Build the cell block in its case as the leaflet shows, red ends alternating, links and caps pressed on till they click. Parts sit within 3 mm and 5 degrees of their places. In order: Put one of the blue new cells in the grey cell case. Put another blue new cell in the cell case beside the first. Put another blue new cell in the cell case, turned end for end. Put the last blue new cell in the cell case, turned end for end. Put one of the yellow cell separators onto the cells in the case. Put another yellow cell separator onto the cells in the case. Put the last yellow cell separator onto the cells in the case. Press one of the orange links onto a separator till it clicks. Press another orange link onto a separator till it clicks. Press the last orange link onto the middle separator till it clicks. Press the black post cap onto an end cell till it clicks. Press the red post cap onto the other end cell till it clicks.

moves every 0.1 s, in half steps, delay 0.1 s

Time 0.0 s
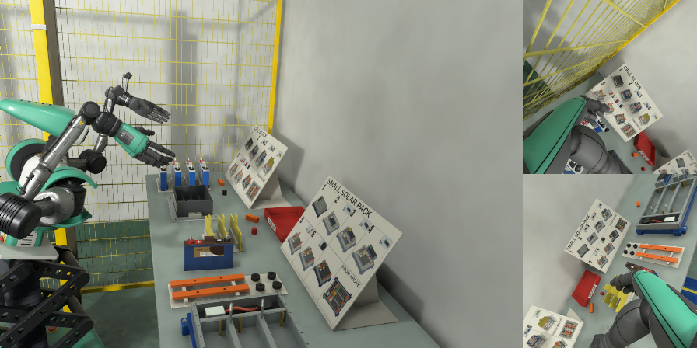C519 R431583552554536576564542435096t515488623i521606624m504606625r487607622l472604602e357614479 L394587696574520435444465425096t515512623i521394624m504394625r487393622l472396602e317650698

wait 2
Li501500500r500511501l500502501
Li502500500m501500500r500542494l502524507
Li502500500m502500500r502563467l506554496
Lr503549448l507560468
Ll505537455
Ll501510466
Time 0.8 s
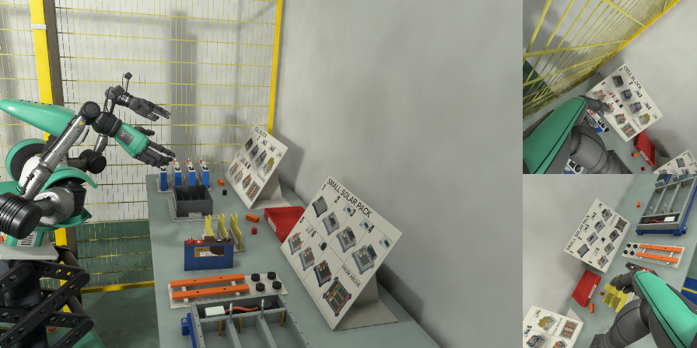C519 R431583552554536576564542435096t515488623i521606624m504606625r487607622l472604602e357614479 L394587696574520435444465425096t515512623i523395624m506394625r489458589l477452596e317650698

Ll500500486
Li500502501r500500495l500499494
L507492500506504506500t500494501i500509501m500506500
L520482501515512514500t500489501i500514501m500512500
L533478499525520522500t500488501i501512500m500512500
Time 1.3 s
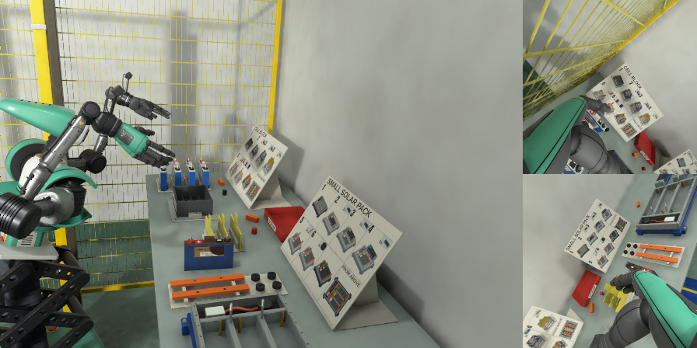C519 R431583552554536576564542435096t515488623i521606624m504606625r487607622l472604602e357614479 L394587696573522435444465425096t515511623i523398625m506395625r490460567l479461560e317648698

L543484500533528528500t500487500i501510500m500512500
L550492500541530528500t500488500i500511500m500512500
L552498499542530527500t500487500i500511500m500512500
L553506496546530525500t500488500i500511500m500512500
L552512494546530522500t500489500i500510500m500512500
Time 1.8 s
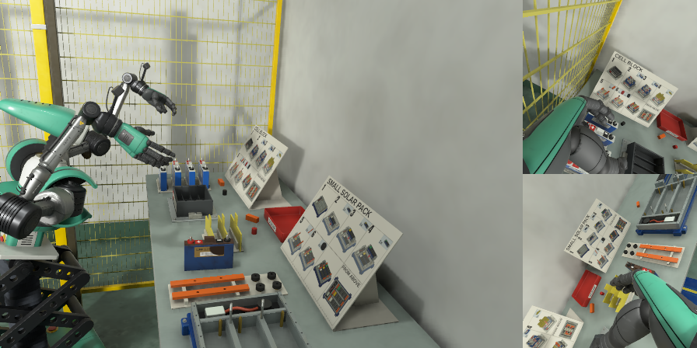C519 R431583552554536576564542435096t515488623i521606624m504606625r487607622l472604602e357614479 L404585696547557432433472431058t515490624i524419626m506416625r490460566l479461560e324625695

L549522494548530518500t500491500i500506500m500505500
L545532489550530517500t500498500i500503500m500505500e518450469
L542544486551530514500t500497500i500501500e508464483
L540552488551530511500i500503499m500503499
L549562494551532507500t501491499i499505499m500505499r500499498l500499498
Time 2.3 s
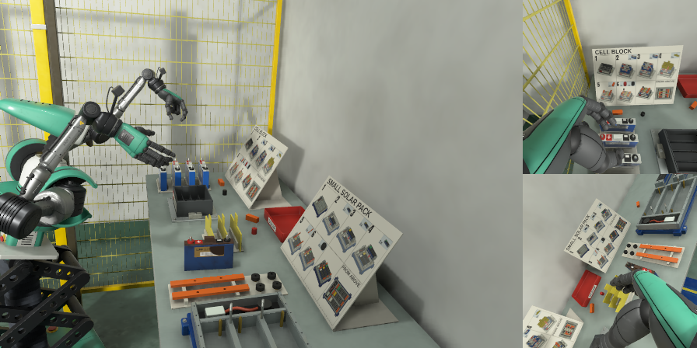C519 R431583552554536576564542435096t515488623i521606624m504606625r487607622l472604602e357614479 L415593695517588455418487444037t515479624i524428626m506428625r490460566l479461560e330609687

L559572498551532504500t500499500i500499500m501500500r500499500l501500500
L556588501547528502500i500498500
L544604497540524499500r500500501l500500501
L528614495529518500500m500499500
L515612497519510499500t500501500
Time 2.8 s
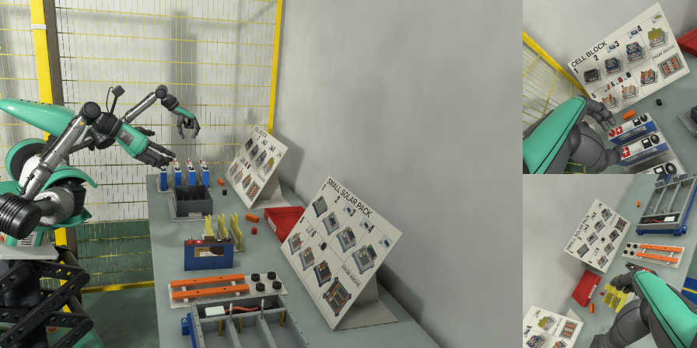C519 R432583552554536576564542435096t515488623i521606624m504606625r487607622l472604602e357614479 L428615696506600493406503466033t515477624i524429625m507429625r490459566l479461560e334617686

L507594500509506499500
L502570499503502498500
L500540500
L499516498
hold
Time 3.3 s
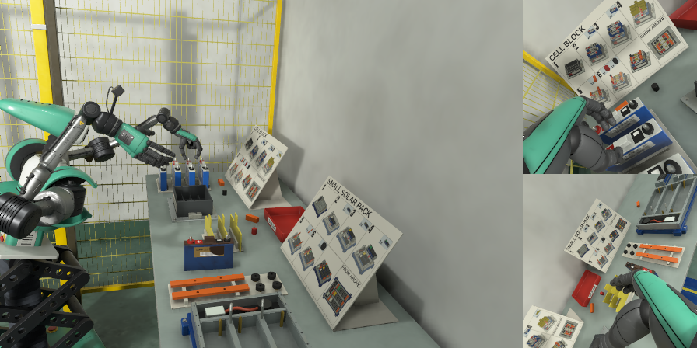C519 R431583552554536576564542435096t515488623i521606624m504606625r487607622l472604602e357614479 L430637696506600502404507471034t515477624i524429625m507429625r490459566l479461560e331633691

L500498500
Lt500499500i500499500
L500504500t500495500i500503500m500505500
L498516501498502501500
L497524502t500495500i500504500m500505500
L498526504t500496500i500503500m500505500
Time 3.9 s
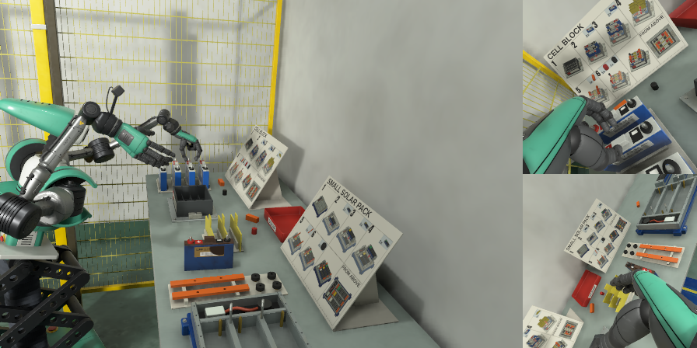C519 R431583552554536576564542435096t515488623i521606624m504606625r487607622l472604602e357614479 L430639696506600502404506472027t515474624i524431625m507432625r490459566l479461560e330634691

L498522501t500496500i500503500m500505500
L500514500t500496500i500503500m500505500
L500506500t500496500i500503500m500505500
L500502500t500496500i500503500m500505500
Lt500501500i500503500m500505500
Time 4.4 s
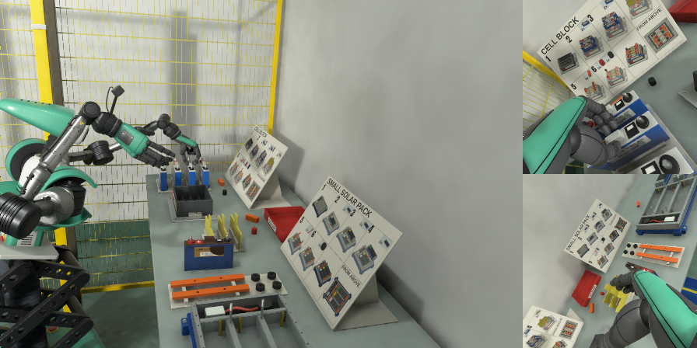C519 R431583552554536576564542435096t515488623i521606624m504606625r487607622l472604602e357614479 L430643696506600501404506472015t515468624i524436625m507440625r490459566l479461560e329637692

Li500504501m500505500
Lm499500500
Li500505500m500499500
Li500507500
Li500506500
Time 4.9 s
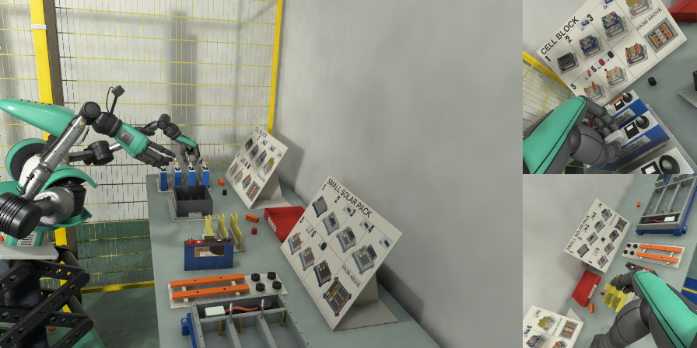C519 R431583552554536576564542435096t515488623i521606624m504606625r487607622l472604602e357614479 L430643696506600501404506472012t515469625i524441626m506443626r490459566l479461560e329637692

hold
Lt500501500i500502500m500499500
Lt500504500i500493500m500493500
Lt500507500i501487500m500488500
Lt500507500i500487500m500488500
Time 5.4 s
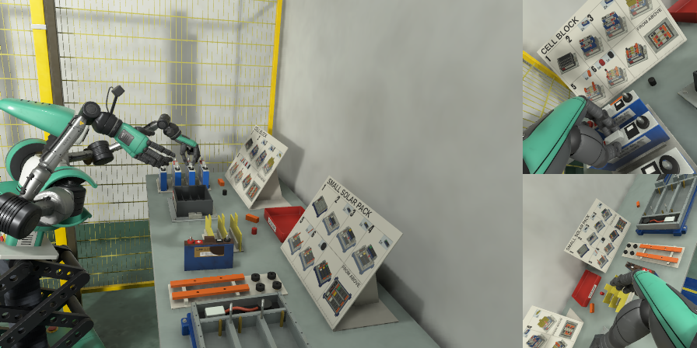C519 R431583552554536576564542435096t515488623i521606624m504606625r487607622l472604602e357614479 L430643696506600501404506472014t515471625i524443627m507440626r490459566l479461560e329637692

Li499490499
hold
hold
hold
hold
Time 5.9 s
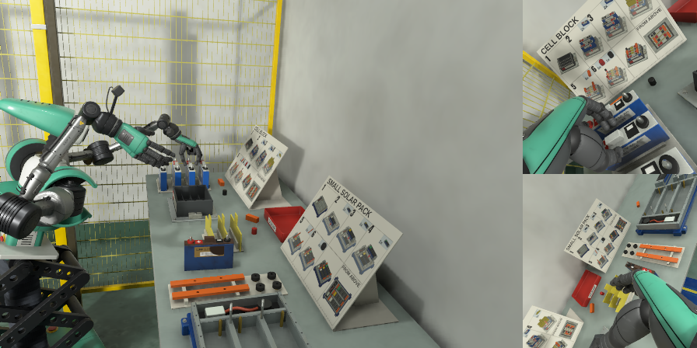C519 R431583552554536576564542435096t515488623i521606624m504606625r487607622l472604602e357614479 L430643696506600501404506472034t515478625i523429626m507428626r490459566l479461560e329637692

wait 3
L499492498
L499478498
L500468500
L500466500
L500474500
hold
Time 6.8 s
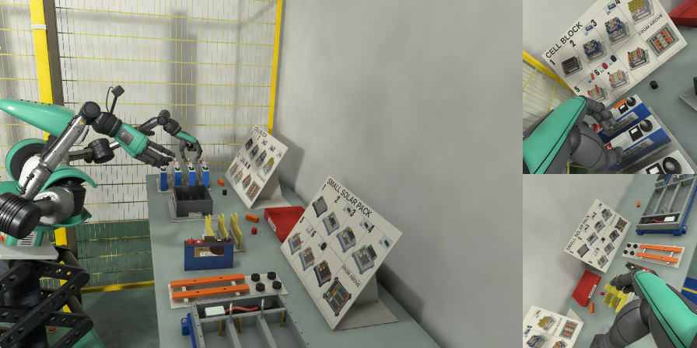C519 R431583552554536576564542435096t515488623i521606624m504606625r487607622l472604602e357614479 L430638696506600501404506472034t515478625i523429626m507428626r490459566l479461560e331634691

L500496500
hold
hold
R499494498 L497494499
R496486498e501490497 L497482499e501488494
R495474496502500499500e500478493 L496470498502500499500e501478487
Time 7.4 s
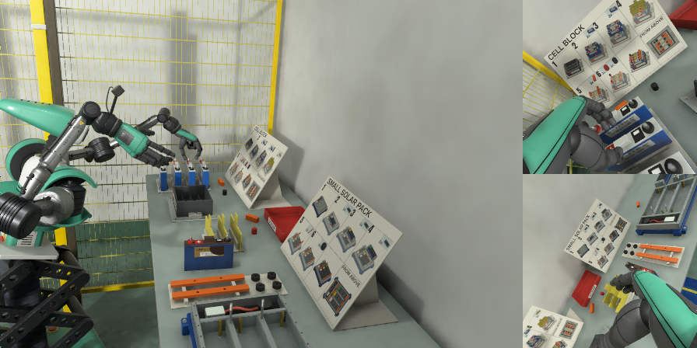C519 R431583552554536576564542435096t515488623i521606624m504606625r487607622l472604602e357614479 L430636696506600501404506472034t515478625i523429626m507428626r490459566l479461560e331633691

R495462496e499462488 L498458497e498464479
R495456496e501450487 L498452497e499454477
R496448498e502444489 L497446499e499448474
R499448498e503444491 L499448498e500450476
R500454500e502448492 L500456500e499452477
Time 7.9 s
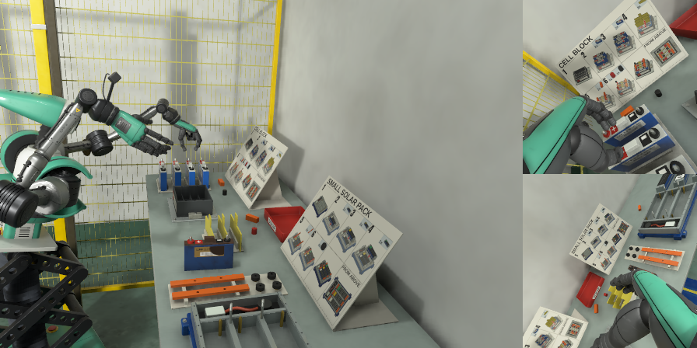C519 R430572551554535576564542436096t515488623i521606624m504606625r487607622l472604602e357603476 L429624695507600502404507472034t515478625i523429626m507428626r490459566l479461560e331623686

R500458500e500452490 L500460500e498454479
R500460500e500454490 L498462501e495454482
R500464500e499454491 L500464500e495456482
R498464501e499456491 L500464500e497456481
R500460500e502454492 L500460500e497454481
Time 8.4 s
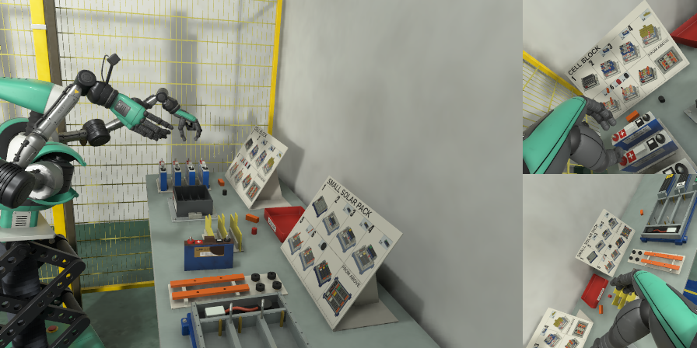C519 R430561551554535576564542436096t515488623i521606624m504606625r487607622l472604602e358590474 L429613695506600502404507472034t515478625i523429626m507428626r490459566l479461560e331610680

R500460500e502454492 L501460502e497452481
R500462500e502454492 L501462502e497452481
R501460502e502454492 L500462500e497452481
R501460502e503454493 L500462500e498452482
R501464502e503456493 L500464500e498454482
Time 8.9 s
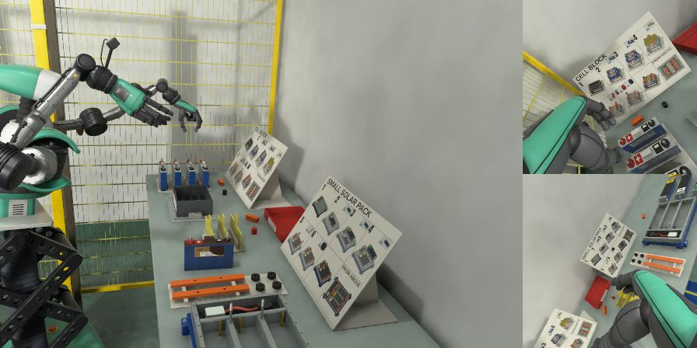C519 R430551551554535576564542435096t515488623i521606624m504606625r487607622l472604602e358577472 L429603696506600502404507472034t515478625i523429626m507428626r490459566l479461560e330597675

R501462502e503456493 L501464502e498452482
R500460500e503454493 L501462502e499450481
R500456500e504452495 L500460500e500446478
R501454502e507450496 L500456500e500444478
R501456502e505452497 L500458500e500444478
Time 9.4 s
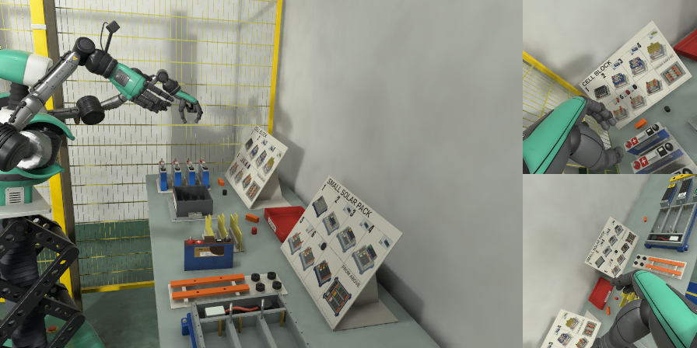C519 R431540551554535576564542435096t515488623i521606624m504606625r487607622l472604602e359565471 L429593696506600502404506472034t515478625i523429626m507428626r490459566l479461560e330583670

R501460502e505454497 L501462502e501444480
R501464502e504456495 L501466502500500500500e501448480
R501472502e504464495 L503474501e500456483
R501484502498500501500 L501486502e502476489
R501494502
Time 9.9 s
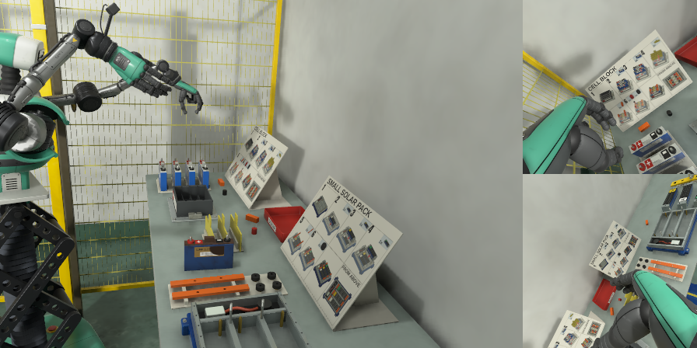C519 R431530551554535576564542435096t515488623i521606624m504606625r487607622l472604602e360553469 L430583696506600502404506472034t515478625i523429626m507428626r490459566l479461560e330569664

hold
R501498502
L500494500500500500500
hold
L499496498
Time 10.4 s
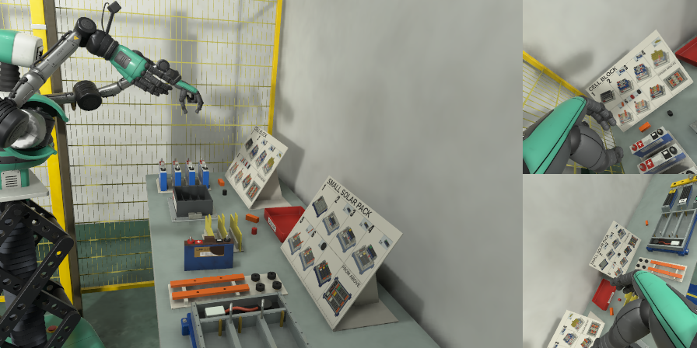C519 R431530552554536576564542435096t515488623i521606624m504606625r487607622l472604602e361552469 L430583696506600502404506472034t515478625i523429626m507428626r490459566l479461560e330568664

B502495499
B505485497
B508474494
B511464492
B513455490
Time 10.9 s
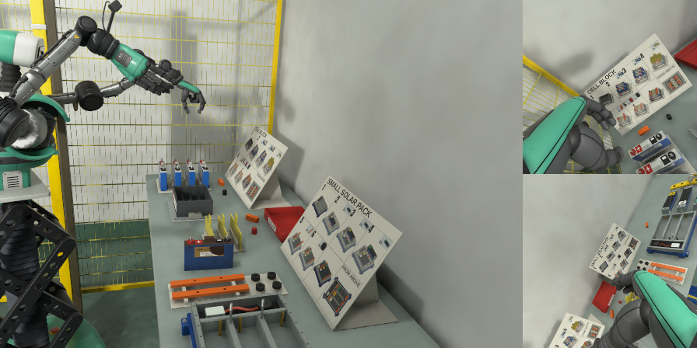C519 R435529549555536575563541434096t515488623i521606624m504606625r487607622l472604602e365552466 L435583693507600501404507473034t515478625i523429626m507428626r490459566l479461560e336568660

B516447488
B517441487
B519437486
B519436485
B519436485
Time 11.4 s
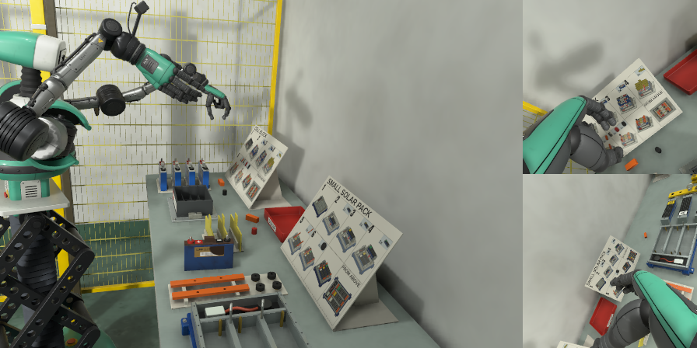C519 R459529525558536573560541432096t515488623i521606624m504606625r487607622l472604602e385552447 L465583669506600501403506477034t515478625i523429626m507428626r490459566l479461560e365568642

B518437486
B518441487
B516447488
B514455490
B511463492
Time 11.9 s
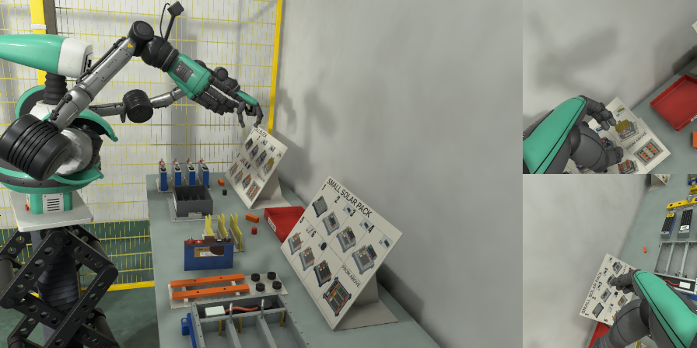C519 R485530498562536570557542429096t515488623i521606624m504606625r487607622l472604602e406552424 L498583642506600501402506482034t515478625i523429626m507428626r490459566l479461560e395568621

B508473494
B505484496
hold
hold
hold
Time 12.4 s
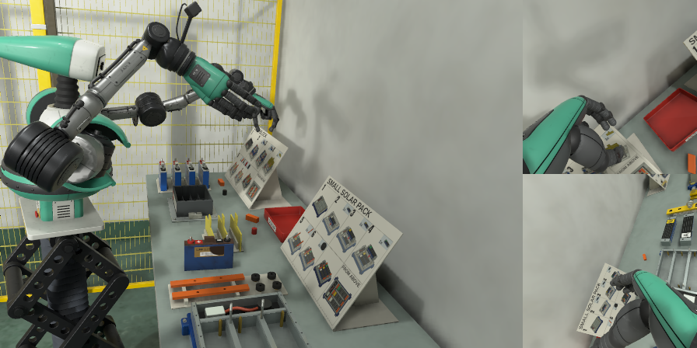C519 R494530487563536569555542428096t515488623i521606624m504606625r487607622l472604602e413552415 L511583631506600501401506484034t515478625i523429626m507428626r490459566l479461560e407568612

hold
hold
hold
hold
hold
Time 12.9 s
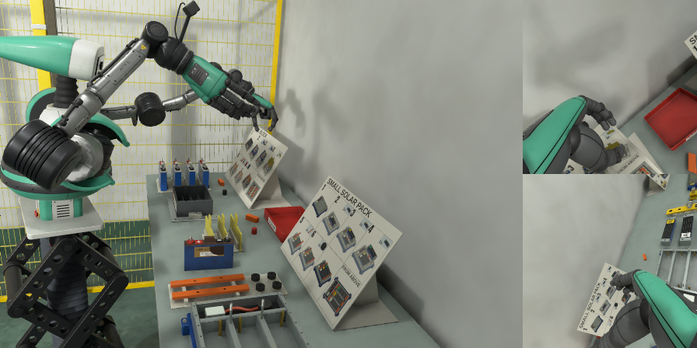C519 R494530488563536569555542428096t515488623i521606624m504606625r487607622l472604602e413552415 L510583631506600501401506484034t515478625i523429626m507428626r490459566l479461560e407568612

hold
hold
L490478510503500501500t500501500
L477460523508498502500t500506500i500494500m500494500e487484521
L450464548517496503500t500510500i500490500m500490500e475504548
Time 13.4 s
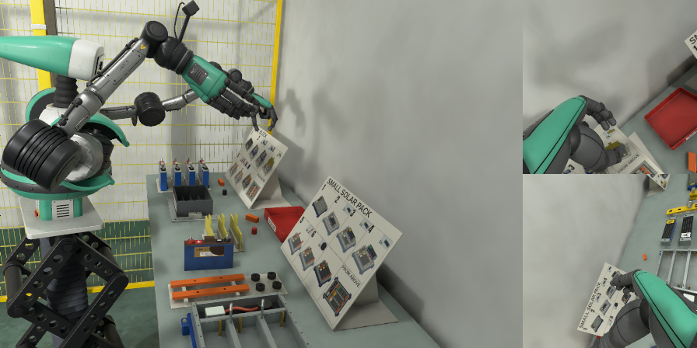C519 R493529488563536569555542428096t515488623i521606624m504606625r487607622l472604602e413552415 L509581633506600502401506484034t515478625i523429626m507428626r490459566l479461560e407568612

L425484575522494507500
L414502587524494508500
L412510588527494508500
L414520587527494511500
L415524584527494511500
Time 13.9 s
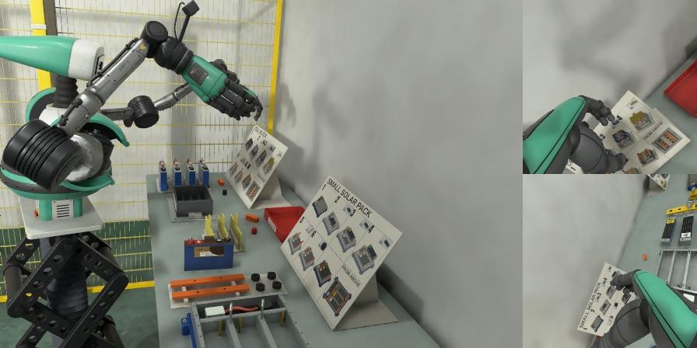C519 R493529488563536569555541428096t515488623i521606624m504606625r487607622l472604602e413552415 L491577651501598521402505481054t515487625i523419626m507418626r490459566l479461560e396575628

L416532583526494509500
L418538582526494509500
L421548583524494510500
L423556579524494510500
L428564573521494510500
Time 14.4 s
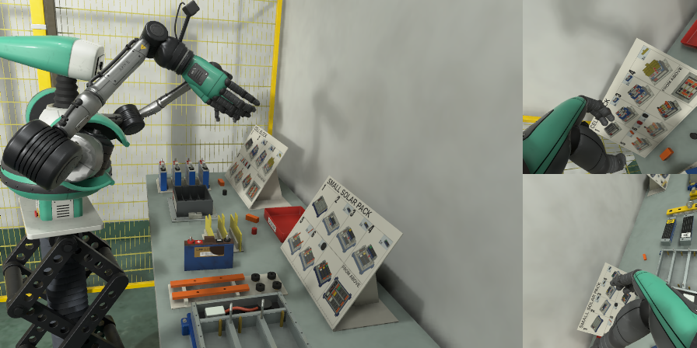C519 R493529488563536569555542428096t515488623i521606624m504606625r487607622l472604602e413552415 L469586674492590543403503476054t515487625i523419626m507418626r490459566l479461560e378586640

L432572568520496508500
L439584563519496507500
L444594557517496508500
L455604547514496507500
L464610536511498505500
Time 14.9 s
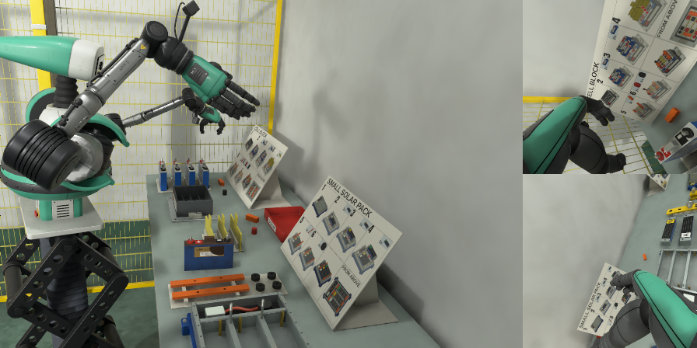C519 R493529488563536569555542428096t515488623i521606624m504606625r487607622l472604602e413552415 L451607693484579558404500472054t515487625i523419626m507418626r490459566l479461560e358596645

L476612526508498504500
L484606516
L493584507503500501500
L497558502
L500530500
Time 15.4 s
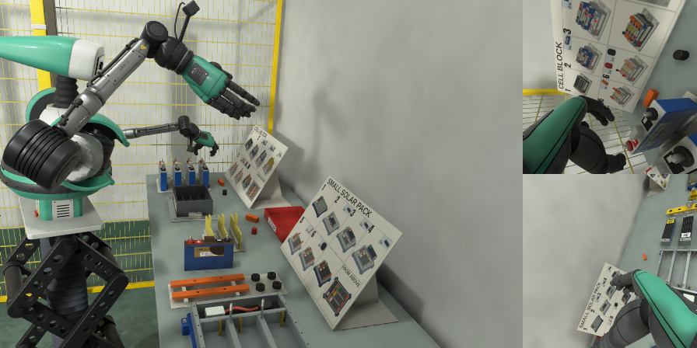C519 R493529488563536569555542428096t515488623i521606624m504606625r487607622l472604602e413552415 L445634699480575563404499471054t515487625i523419626m507418626r490459566l479461560e350605643

hold
L500500500
hold
L500502500t500496500i500503500m500504500
L500512500t500494500i500505500m500506500
L500526500t500494500m500506500
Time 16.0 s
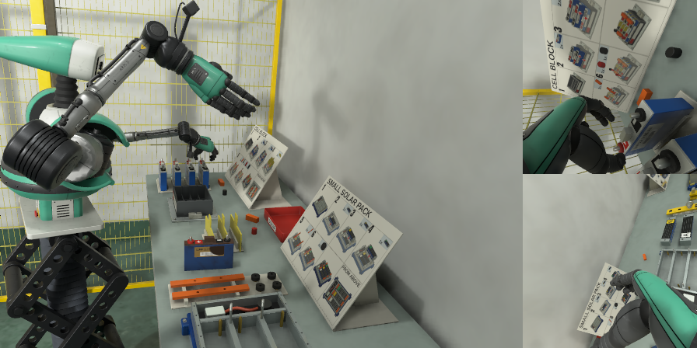C519 R493529488563536569555542428096t515488623i521606624m504606625r487607622l472604602e413552415 L445638699480575563404499471050t515486625i523420626m507420626r490459566l479461560e349606642

L500534500t500496500i500505500m500506500
L501538502t500496500i500505500m500506500
L501534502t500496500i500506500m500506500
L500528500t500496500i500506500m500506500
L500520500t500495500i500506500m500506500
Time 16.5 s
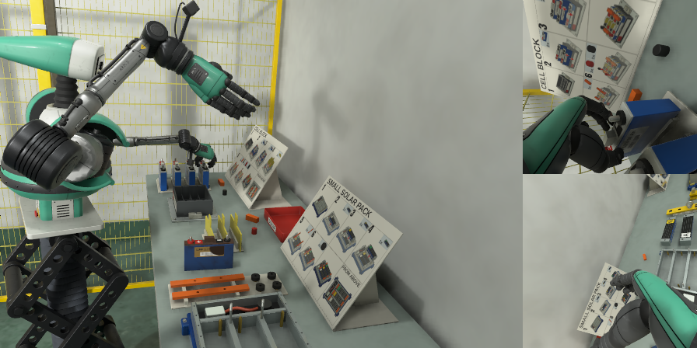C519 R493529488563536569555542428096t515488623i521606624m504606625r487607622l472604602e413552415 L445647700480575563404499471034t515478625i523429626m507430626r490459566l479461560e350609641

L500512500t500495500i500506500m500506500
Lt500495500i500506500m500506500
Lt500499500i500506500m500501500
Lt500497499i500502499m500503498
Lt501487497i499506498m499507497r500500498l500500499
Lt502476493i499510496m499512495r500500497l501500497
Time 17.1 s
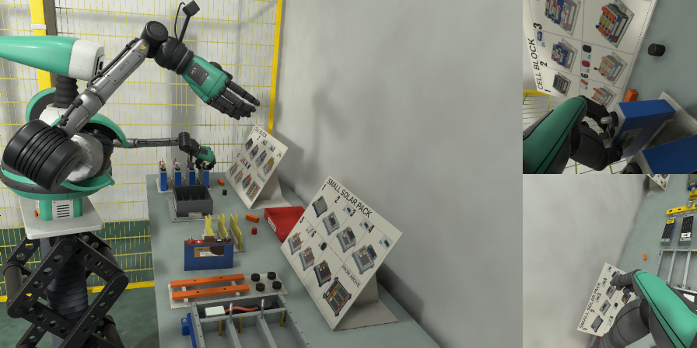C519 R493529488563536569555542428096t515488623i521606624m504606625r487607622l472604602e413552415 L445649700480575563404499471024t515475625i524436626m507436626r490459566l479461560e350610640

Lt503470489i498514495m499515493
Lr500500497l501499497
Li498514495m499515493r500500497
Ll500500498
Lr500500497l500500498
hold
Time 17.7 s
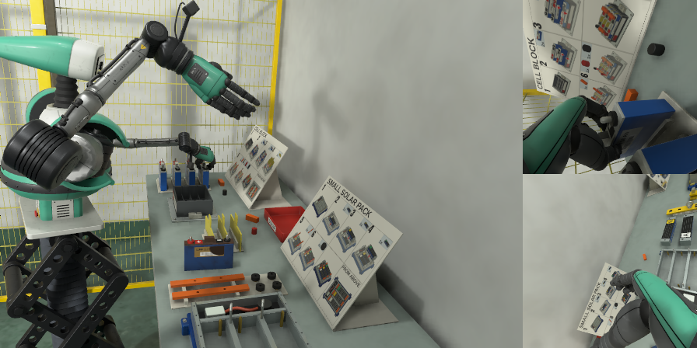C519 R493529488563536569555542428096t515488623i521606624m504606625r487607622l472604602e413552415 L445649700480575563404499471021t515473624i524437625m506436625r490460560l479460555e350610640

L502498499m499515494r500499497l500499498
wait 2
L502464499r499499498l500499498
L501426497
L500382500
L497364488
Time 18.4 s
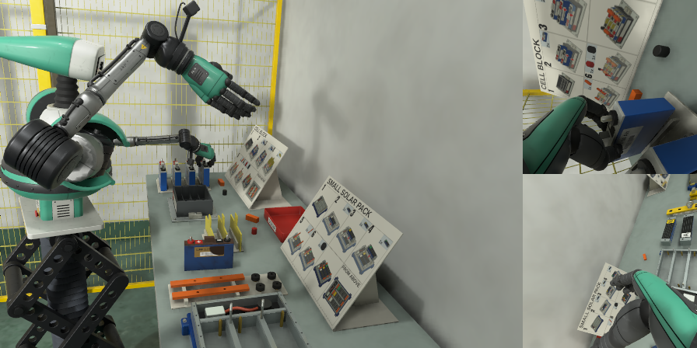C519 R494529489563536569555541428096t515488623i521606624m504606625r487607622l472604602e413552415 L445644699480575563404499471021t517473624i524436625m506437626r490458556l478458551e350608641

L492372452e495464518
L486398415e486474512
L481430390t499472490i498515495r500499500
L478450378
L477470370
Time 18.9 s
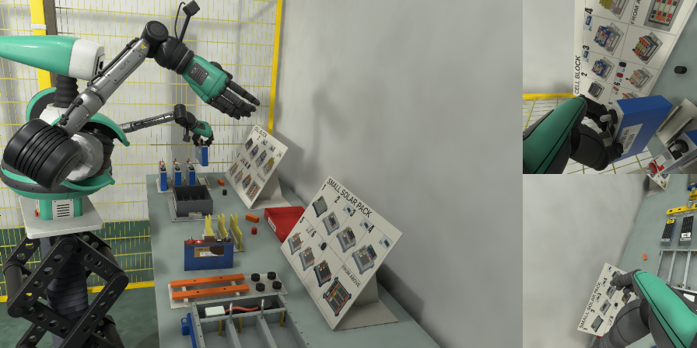C519 R493529489563536569555541428096t515488623i521606624m504606625r487607622l472604602e413552415 L443617685481575563404500472021t517473624i524436625m506437626r490458556l478458551e347601645

L476478369
L477488366
L477498366
L477508366
L477518370t498472490
